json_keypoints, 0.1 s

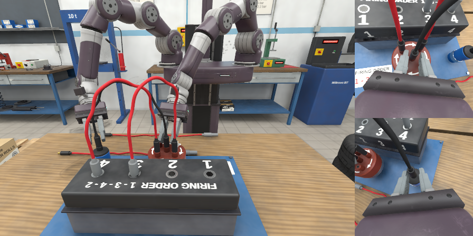R 484 -408 140, 67 32 -67, 43 -90 -1, 29. L 484 -177 138, 71 -21 -68, -28 -96 0, 29. Base. Camera 961 -128 425, -91 -3 -41, -3 100 -1
{"right": {"points": [404.3, -447.0, 220.7, 473.5, -385.8, 140.2, 494.7, -430.3, 139.8]}, "left": {"points": [399.5, -152.5, 218.9, 477.6, -200.8, 137.8, 491.4, -153.5, 137.8]}, "base": [0.0, 0.0, 0.000]}

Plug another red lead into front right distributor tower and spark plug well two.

{"right": {"points": [392.6, -450.7, 231.8, 460.3, -390.9, 149.1, 481.4, -435.3, 148.9]}, "left": {"points": [386.2, -143.2, 228.4, 463.2, -189.9, 145.3, 477.4, -142.8, 146.6]}, "base": [-0.1, 0.1, 0.000]}
